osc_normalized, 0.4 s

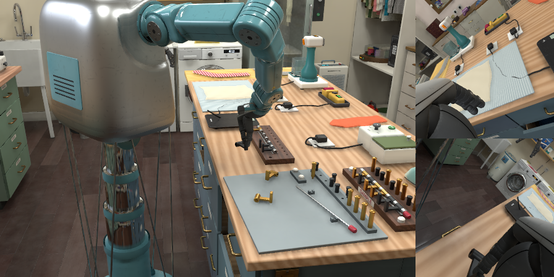R 242 -359 116, 0 0 -100, 44 90 -1, 0, tips 15 34 124, 17 51 125, 7 45 63. L 479 324 221, 0 0 -100, -97 25 0, 96, tips 15 12 123, 21 -106 124, 4 -106 125. Base. Camera -756 -1136 632, 67 64 -37, 69 -73 0

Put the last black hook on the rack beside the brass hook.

[0.200, 0.127, 0.001, -0.009, 0.006, -0.380, 1.00, 0.007, 0.000, 0.002, -0.003, 0.008, -0.002, 0.000, 0.000, 0.000, 0.000, 0.000, 0.000, 0.000, 0.000, 0.000, -1.00, 0.000, 0.000, 0.000, 0.000, 0.000, 0.000, 0.000, 0.000, 0.000, 0.000, 0.000, 0.000]
